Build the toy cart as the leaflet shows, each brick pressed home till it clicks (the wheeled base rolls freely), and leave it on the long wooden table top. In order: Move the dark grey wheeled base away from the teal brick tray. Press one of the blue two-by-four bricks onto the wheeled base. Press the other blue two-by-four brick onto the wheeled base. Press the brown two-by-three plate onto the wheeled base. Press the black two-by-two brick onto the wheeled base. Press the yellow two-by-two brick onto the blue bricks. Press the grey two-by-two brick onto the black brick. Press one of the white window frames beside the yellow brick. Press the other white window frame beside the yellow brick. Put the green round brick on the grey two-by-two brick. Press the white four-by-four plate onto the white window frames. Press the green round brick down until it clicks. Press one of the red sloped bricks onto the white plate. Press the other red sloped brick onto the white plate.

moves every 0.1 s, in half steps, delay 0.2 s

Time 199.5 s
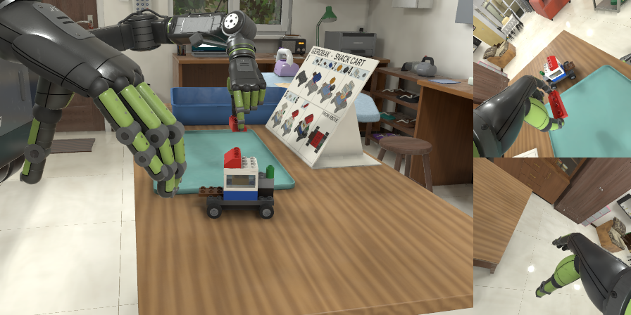C518 R476536338500600500600500495096t515488623i521606624m504606625r487607622l472604602e390525314 L507562497500600501486499599039t515490625i515416626m506455562r489458556l478458551e443520564

L514480393498510500500t502485499i500514499
L512498407500508500500
L509508422500506498500
L508512436498504498500e527498454
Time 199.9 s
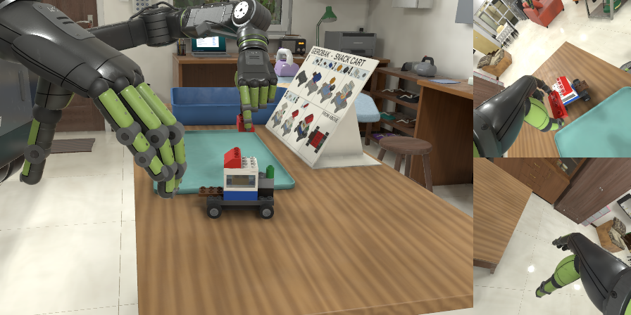C518 R476536338500600500600500495096t515488623i521606624m504606625r487607622l472604602e390525314 L510557472499600500494500600039t516490625i515416625m506455562r489458556l478458551e456515549

L505512452
L504512468
L501510482
L499506494
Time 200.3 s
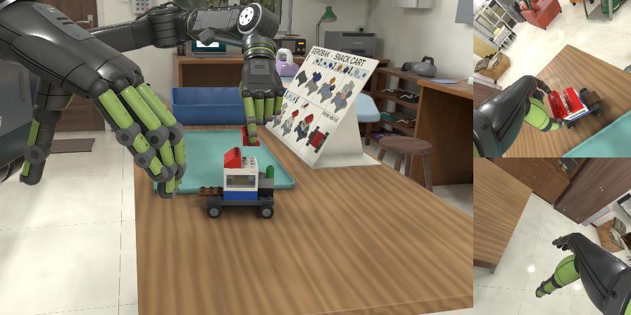C518 R476536338500600500600500495096t515488623i521606624m504606625r487607622l472604602e390525314 L512560459500600500497500600039t516490625i514416625m506455562r489458556l478458551e462515538

hold
hold
Lt500485498i502514499
hold
hold
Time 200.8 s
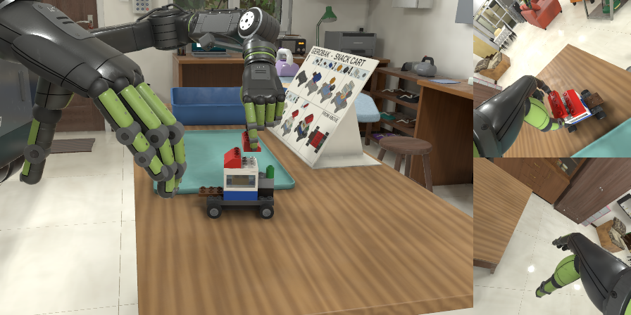C518 R476536338500600500600500495096t515488623i521606624m504606625r487607622l472604602e390525314 L512561457500600500497500600039t516490625i514416625m506455562r489458556l478458551e464516536

hold
hold
hold
L497496506
hold
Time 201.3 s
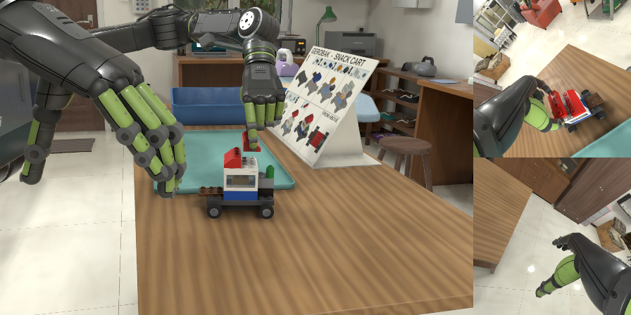C518 R476536338500600500600500495096t515488623i521606624m504606625r487607622l472604602e390525314 L512561457500600500497500600039t516490624i515416625m506455562r489458556l478458551e464516536

hold
hold
L500512502500500502500
L499524504502502502500
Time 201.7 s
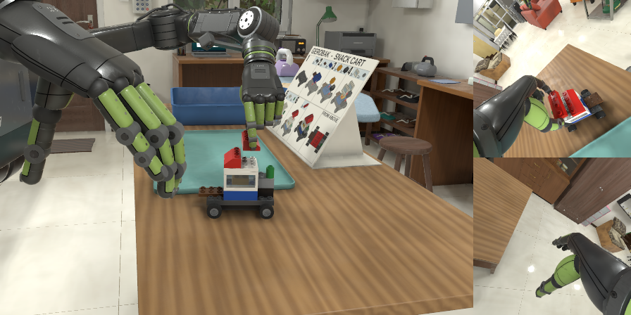C518 R476536338500600500600500495096t515488623i521606624m504606625r487607622l472604602e390525314 L512561458500600500497500600039t516490624i515416625m506455562r489458556l478458551e463516537

L499526504
L497520504
L498510502
L498502502
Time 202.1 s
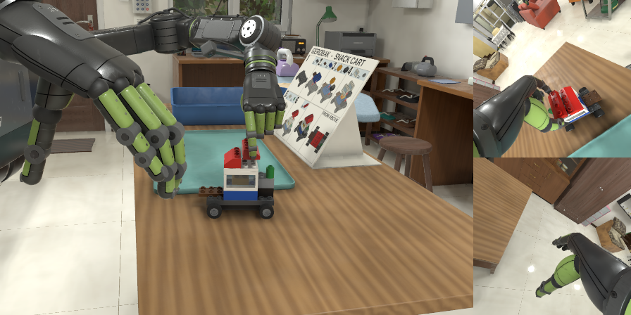C518 R476536338500600500600500495096t515488623i521606624m504606625r487607622l472604602e390525314 L512566458499600501498499600039t516490624i515416625m506455562r489458556l478458551e464518536

hold
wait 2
L496502501
L494506499498500502500
L496506499
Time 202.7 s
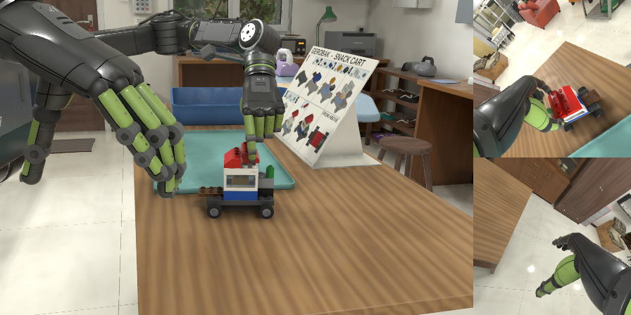C518 R476536338500600500600500495096t515488623i521606624m504606625r487607622l472604602e390525314 L512567458499600501498499600039t516490624i515416625m506455562r489458556l478458551e464519537

L498502502
L498502502
L498502502
L498502502
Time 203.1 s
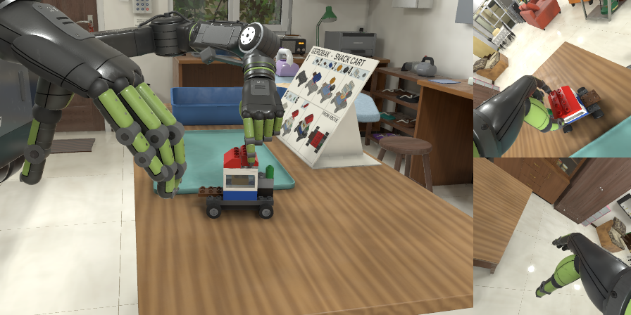C518 R476536338500600500600500495096t515488623i521606624m504606625r487607622l472604602e390525314 L512568457498600500498500600039t516490624i515416625m506455562r489458556l478458551e464520537

hold
hold
hold
hold
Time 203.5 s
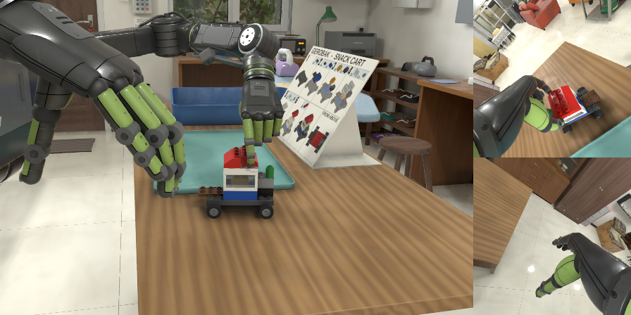C518 R476536338500600500600500495096t515488623i521606624m504606625r487607622l472604602e390525314 L512568457498600500498500600039t516490624i515416625m506455562r489458556l478458551e464520537

L498504502t500475496i502525496m500500501r500500501
L498508502t502461491i504538491
L498512502t502458489i504540489
L498516502t503456488i504542488r500499499
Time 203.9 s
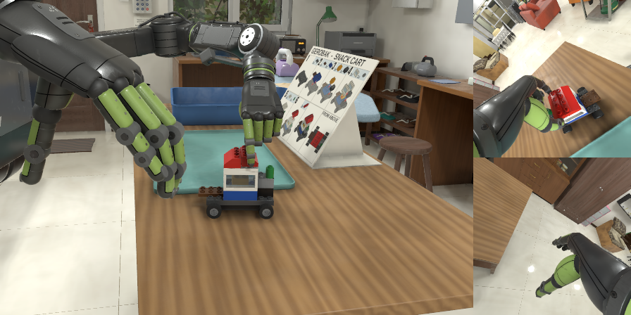C518 R476536338500600500600500495096t515488623i521606624m504606625r487607622l472604602e390525314 L512569457498600500498500600039t515490624i515417625m506455562r489458556l478458551e464520537

L500518502e500502500
L500522502502500500500t505457488
L498522502506500501500
L498520502512500502500
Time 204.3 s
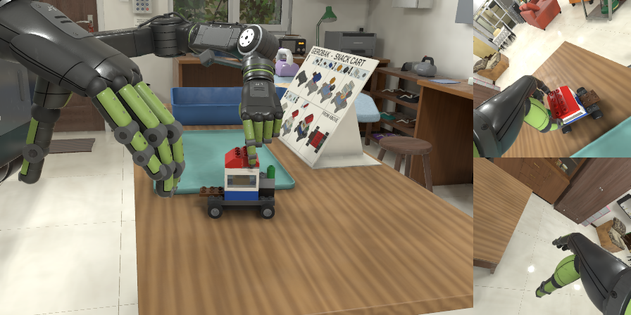C518 R475536338500600500600500495096t515488623i521606624m504606625r487607622l472604602e390525314 L512569457499600499498501600038t513489624i513417625m506455563r490457556l478458551e464520537

hold
L500518502502500502500
L499518506489500502500
L499518508482500501500
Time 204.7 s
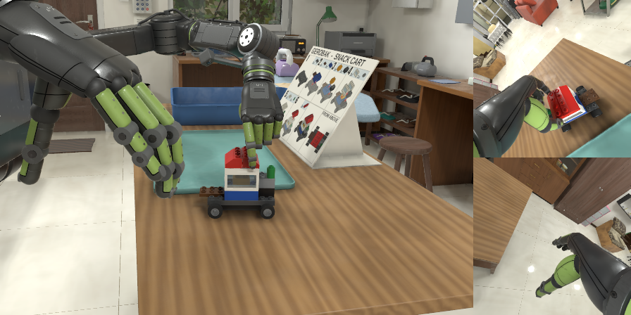C518 R475536337500600500600500495096t515488623i521606624m504606625r487607622l472604602e390525314 L512569457499600504498496600038t513489624i513418625m506455563r490457556l478458551e465519535

L497516506488500500500
L497516504
L498516500510500502500
L498516498518500503500
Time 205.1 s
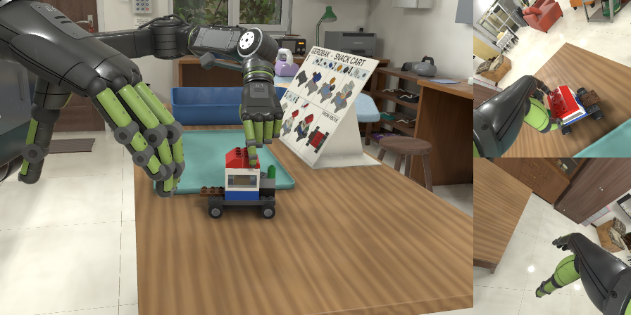C518 R475536338500600500600500495096t515488623i521606624m504606625r487607622l472604602e390525314 L512570458499600496498504600037t513488624i513417625m506455563r490457556l478458551e464522538

L498516500514500503500
L500516502504500501500
L499516504496500501500
L497516506489500502500
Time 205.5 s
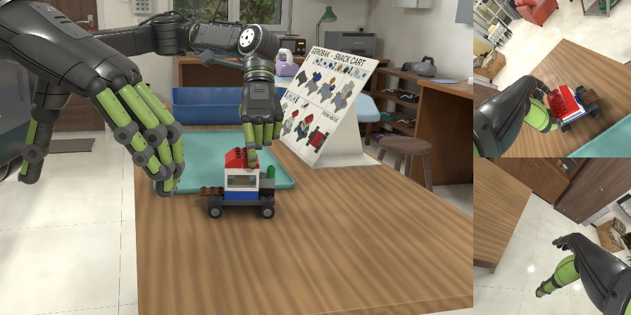C518 R475536338500600500600500495096t515488623i521606624m504606625r487607622l472604602e390525314 L512570457499600504498496600038t514489624i513417625m506455563r490457556l478458551e465519535

hold
hold
hold
hold
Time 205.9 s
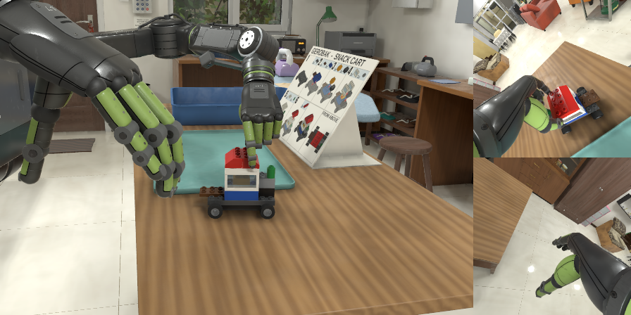C518 R475536338500600500600500495096t515488623i521606624m504606625r487607622l472604602e390525314 L512570457499600499498501600038t514489624i513417625m506455563r490457556l478458551e464521537

L500510502t502477497i504522497
L498504502t500501500i500501500e498494502
L498502502500498500500t500502500i500498500
L499500504500500500500t500504500i499496500
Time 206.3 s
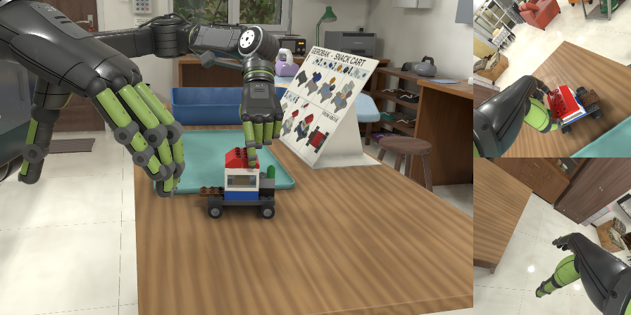C518 R475536338500600500600500495096t515488623i521606624m504606625r487607622l472604602e390525314 L512570457499600500498500600039t514490624i513417625m506455563r490457556l478458551e464521537

L497498504t500509499i500492500m500501503r500501502l500501501
L498494502t501506500i502492500m500501506r500500504l501503503
L498478502t501502500i502497500m500502507r500501504l501502505
L498462502t501498500i502502500m500501507r500503504
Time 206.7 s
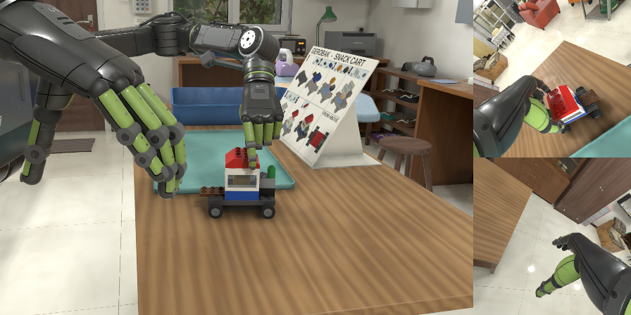C518 R476536338500600500600500495096t515488623i521606624m504606625r487607622l472604602e390525314 L512570457498600500498500600049t514497624i513410625m506456565r490458557l478459552e464520537

L498456502i501504500m500500505r500503504l500500502
L498458502t500498500r500501504l500500502
L500474502r500499503
L500492502m500500501r500500502l501500502
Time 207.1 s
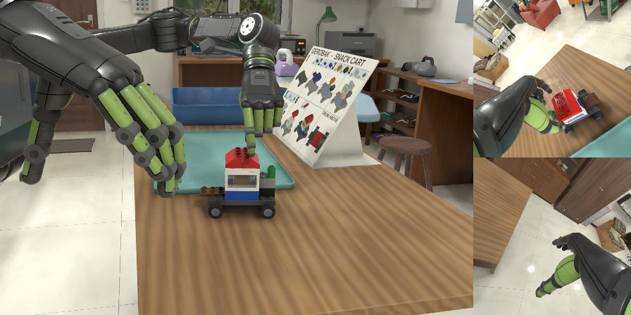C518 R476536338500600500600500495096t515488623i521606624m504606625r487607622l472604602e390525314 L512562457499600500498500600047t515496624i515411625m506457573r490460563l478461556e464518537

Lr500500502
L498498502l500500502
hold
Ll500500501
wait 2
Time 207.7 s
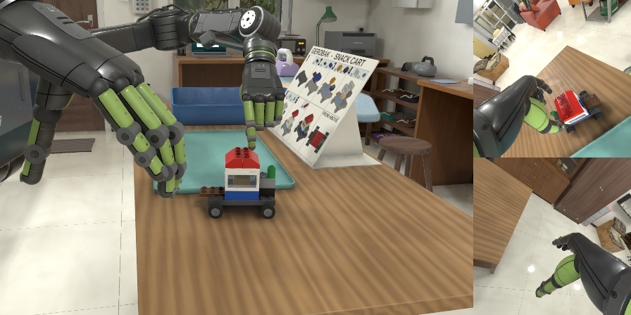C518 R476536338500600500600500495096t515488623i521606624m504606625r487607622l472604602e390525314 L512560457498600500498500600046t515495624i515411625m506457574r490460566l478461559e464516536

L498476502t500511500i500490500
L499452506t500517499i500486499
L498434520i500486499e491468502
L499428538i500492499e486464510
L501434561
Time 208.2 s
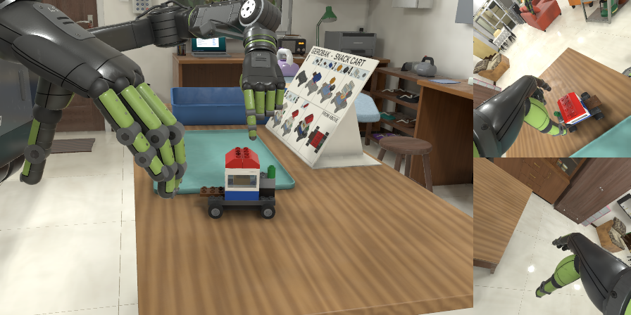C518 R476536338500600500600500495096t515488623i521606624m504606625r487607622l472604602e390525314 L512554458499600500498500600065t515508624i515400625m506457574r490460566l478461559e463514536

L502448576
L501458578
L501464571
L501468561
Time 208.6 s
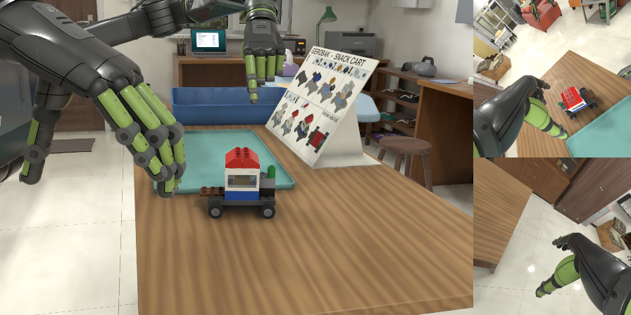C518 R476536338500600500600500495096t515488623i521606624m504606625r487607622l472604602e390525314 L512541472499600499498501600071t515512623i515395624m506457574r490460566l478461559e459509541

L500472553e487488514
L500478543
L500482533
L499490518
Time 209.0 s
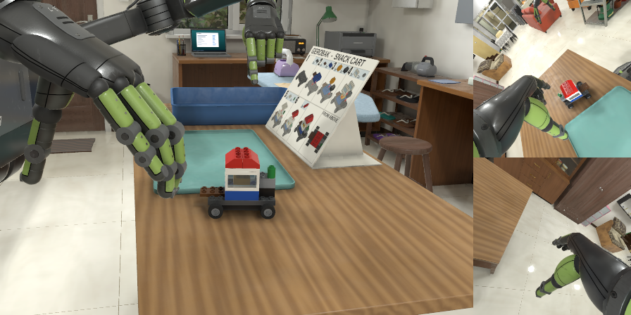C518 R476536338500600500600500495096t515488623i521606624m504606625r487607622l472604602e390525314 L513534484499600499498501600071t515512623i515395624m506457574r490460566l478461559e456508546

hold
hold
hold
hold
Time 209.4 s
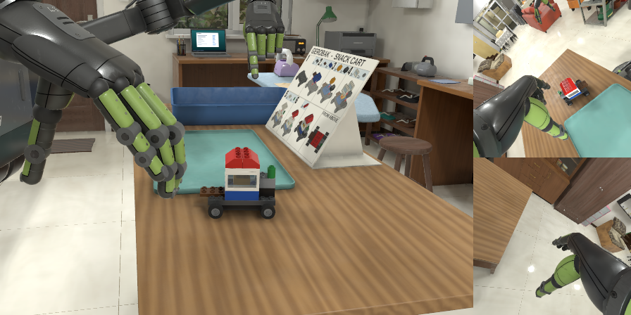C518 R476536338500600500600500495096t515488623i521606624m504606625r487607622l472604602e390525314 L513533487498600499498501600071t515512623i515395624m506457574r490460566l478461559e455507547

hold
hold
hold
hold
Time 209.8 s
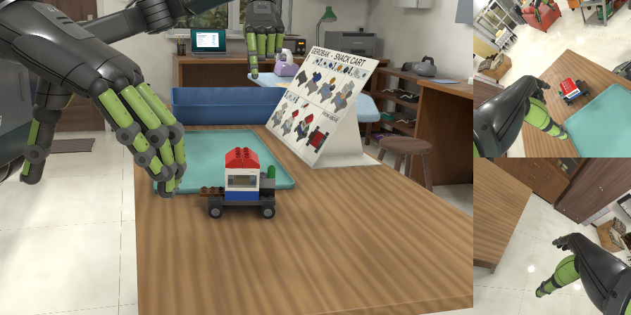C518 R476536338500600500600500495096t515488623i521606624m504606625r487607622l472604602e390525314 L513533487498600500498500600071t515512623i515395624m506457574r490460566l478461559e455507547

hold
hold
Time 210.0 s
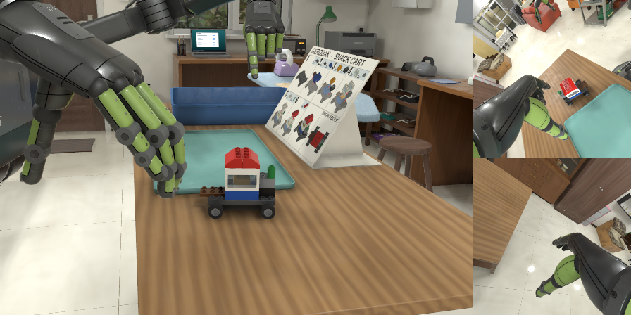C518 R476536338500600500600500495096t515488623i521606624m504606625r487607622l472604602e390525314 L513533487498600500498500600071t515512623i515395624m506457574r490460566l478461559e455507547

hold
hold
hold
hold
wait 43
done
